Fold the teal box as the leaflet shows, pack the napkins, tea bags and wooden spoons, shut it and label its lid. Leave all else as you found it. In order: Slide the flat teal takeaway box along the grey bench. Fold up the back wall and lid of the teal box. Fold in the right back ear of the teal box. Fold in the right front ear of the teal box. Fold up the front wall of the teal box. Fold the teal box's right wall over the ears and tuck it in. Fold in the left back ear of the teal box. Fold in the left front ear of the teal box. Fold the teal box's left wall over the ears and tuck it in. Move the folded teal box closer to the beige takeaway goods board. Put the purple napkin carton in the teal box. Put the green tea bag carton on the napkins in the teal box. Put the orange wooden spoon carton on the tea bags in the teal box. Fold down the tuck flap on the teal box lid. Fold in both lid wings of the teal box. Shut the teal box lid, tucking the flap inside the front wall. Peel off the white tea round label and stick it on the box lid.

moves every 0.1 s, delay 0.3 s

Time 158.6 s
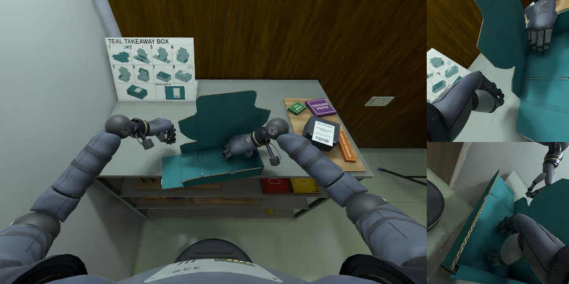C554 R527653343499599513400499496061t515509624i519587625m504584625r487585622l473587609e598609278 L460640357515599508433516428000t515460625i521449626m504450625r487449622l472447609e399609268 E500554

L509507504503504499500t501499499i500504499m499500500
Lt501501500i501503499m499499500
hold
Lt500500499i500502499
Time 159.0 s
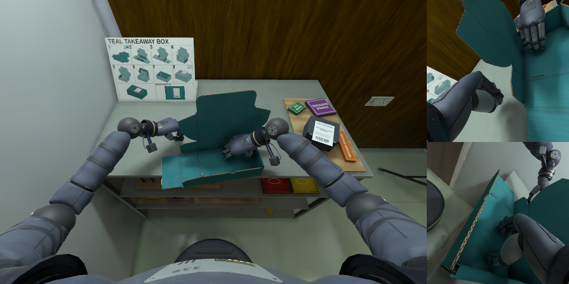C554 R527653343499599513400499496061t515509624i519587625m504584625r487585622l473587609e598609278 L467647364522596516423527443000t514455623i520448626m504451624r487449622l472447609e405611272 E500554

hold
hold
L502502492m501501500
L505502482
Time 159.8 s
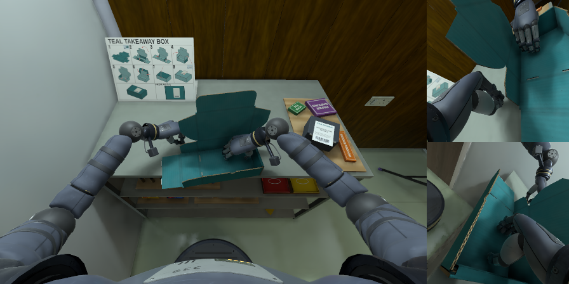C554 R527653343499599513400499496061t515509624i519587625m504584625r487585622l473587609e598609278 L469648360522596516422528444000t513461623i521452625m504450625r487449622l472447609e404612269 E500554

L518507475501498497500e504510476
L522507477502496497500
L526505485504493496500
L528503493505491495500i501498500
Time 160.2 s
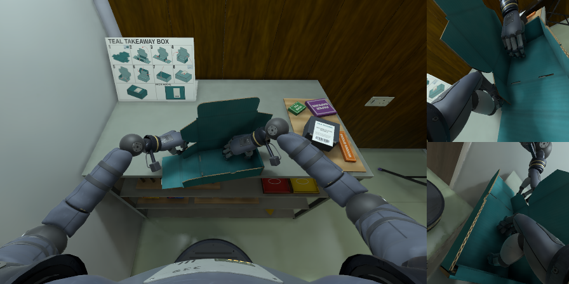C554 R527653343499599513400499496061t515509624i519586625m504584625r487585622l473587609e598609278 L473649348523596517423529443000t513461623i521452625m504451625r487449622l472447609e403615259 E500554

L526502500505489495500
L524503504505487495500
L522503507505485496500
L519503508505483497500e550515476
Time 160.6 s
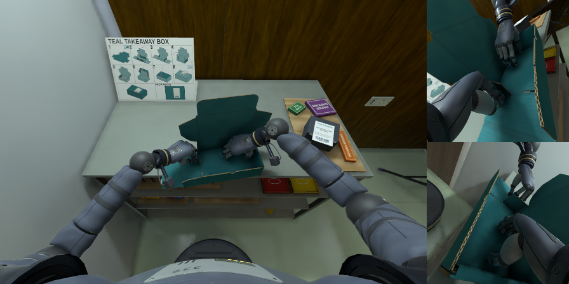C554 R527653344499599513400499496061t515509624i519587625m504584625r487585622l473587609e598609279 L483651341528593525431537438000t513461623i521452625m504451625r487449622l472447609e410621249 E500554

L516502509505482497500e547511478
L513502510505482497500e547507480
L511502511504482498500e550504483
L510502512503482499500e551500486
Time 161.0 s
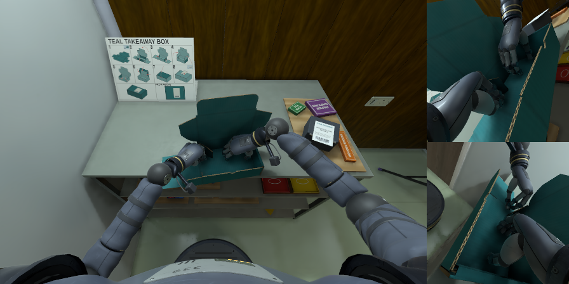C554 R527653344499599513400499496061t515509624i519587625m504584625r487585622l473587609e598609279 L492652343527589538449546427000t514461623i522452625m504451625r487449622l472447609e428629239 E500554

L507502511503486500500e543498490
L504502508502491500500t501497499i500497501e530497494
L501501502499498501500t501503500i501489503m499494501r500495501l499495501e503500500
L498500496497505502500t501514501i501483503m500488501r499484502l499485501e474503507
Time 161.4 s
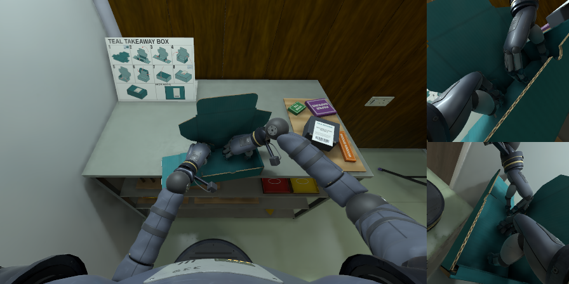C554 R527653344499599513400499496061t515509624i519587625m504584625r487585622l473587609e598609279 L497652347518585550472553420000t514461623i522452625m504451625r488450621l472447609e449631232 E500554

L493499491495510502500t500521501i500480501m500475502r499477501l500481501e447503515
L489498488493514502500i499480500m500483500r499478501e431498523
L486499487492516503500t500515500i499485498m500488499r500484499l501491499e429491527
L484500488492517504500t500512501i500493498r501489499l501494499e434485527
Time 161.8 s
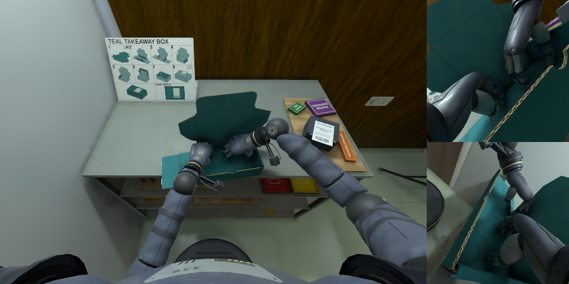C554 R527653344499599513400499496061t514510624i519587625m504584625r487585622l473587609e598609279 L497651347515585550475553419005t514465623i522445627m504445625r488446622l471441610e451630231 E500554

L479500488491517505500t501510501r501492499
L476499490491515506500l500498500
L479499493492511505500t500504501i499501500r500499500
L486499496494508503500t500499500r499504501
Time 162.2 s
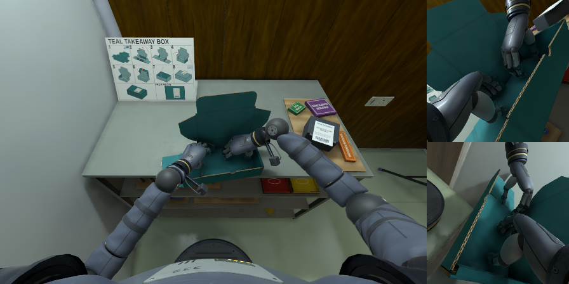C554 R527653344499599513400499496061t514509624i519587625m504584625r487585622l473587609e598609279 L492650341521590538455543422039t515480623i521425626m504426625r488425621l472425609e423628241 E500554

L493500498t500495500
L498501500499502501500t500495500r500504500
hold
Lr500501500
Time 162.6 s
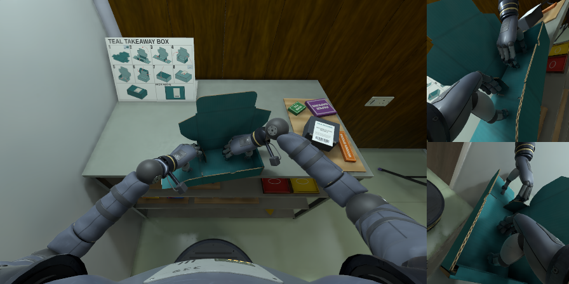C554 R527653343499599513400499496061t515509624i519587625m504584625r487585622l473587609e598609278 L484649336520595524440532427046t515486625i521426626m504426625r488421621l472423609e405619250 E500554

hold
Le512508491
Re496505497 L500500502e524516483
Le530518481
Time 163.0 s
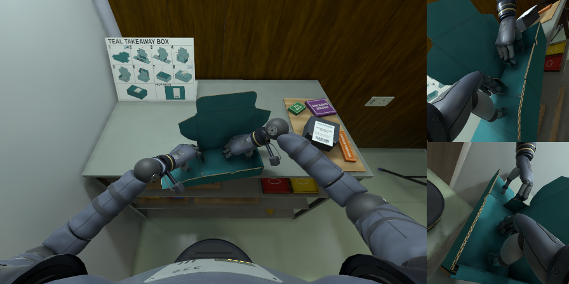C554 R527653343499599513400499496061t515509624i519587625m504584625r487585622l473587609e598609279 L483650336520595523438531428041t515481625i521426626m504426625r488425621l472423609e404618250 E500554

Le533517481
Le536515482
Le538513483
Le540511485
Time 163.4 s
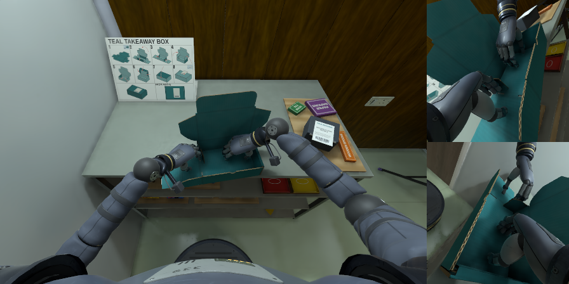C554 R527653344499599513400499496061t514509624i519587625m504584625r487585622l473587609e597610278 L483649336520595523438531428041t515482625i521426626m504426625r487425622l472423609e412623245 E500554

Le529507490
hold
hold
L494499500498502501500
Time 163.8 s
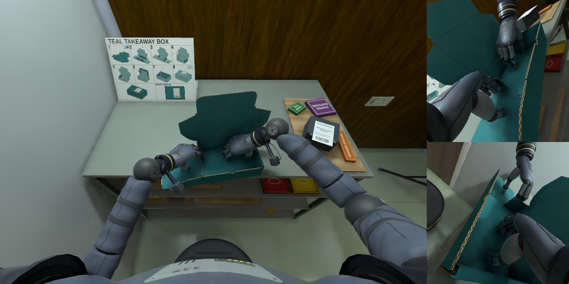C554 R527653343499599513400499496061t514509624i519587625m504584625r487585622l473587609e597610278 L483649336520595523438531428041t515482625i521426626m504426625r487425622l472423609e428629237 E500554

L486496498497505503500
L478492496496508504500
L472490492494511505500
L469488482495511505500
